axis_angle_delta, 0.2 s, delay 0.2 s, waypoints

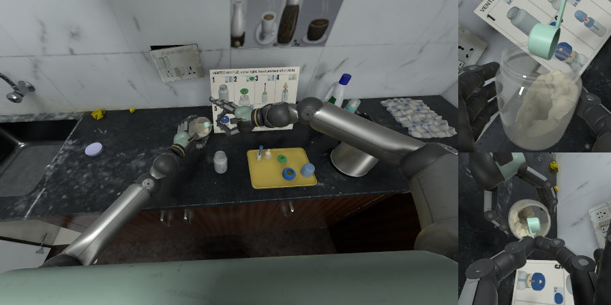R 606 13 216, 37 81 -46, 63 14 76, 0, tips 0 -8 144, 23 87 141, 0 6 146, -23 78 145. L 654 109 138, 90 -40 -17, -39 -57 -72, 77, tips 0 51 145, 23 -44 146, 0 -44 146, -23 -43 146. Base. Head -2 54. Camera 128 -3 676, 59 -2 -81, -4 -100 0

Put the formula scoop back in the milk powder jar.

right position: 0.2 0.4 0.0; rotation: -0.44 0.83 -0.34 1.7; thumb: 0.0 1.7 -0.9; index: 0.0 0.2 -0.1; middle: 0.0 -2.7 -1.6; ring: 0.0 0.0 0.0
left rotation: -0.84 0.51 -0.20 0.1; gripper: 6.3; thumb: 0.0 -2.0 -0.1; index: 0.0 1.0 -0.1; middle: 0.0 0.9 -0.1; ring: 0.0 1.0 -0.1
base: 0.0 0.0 0.0
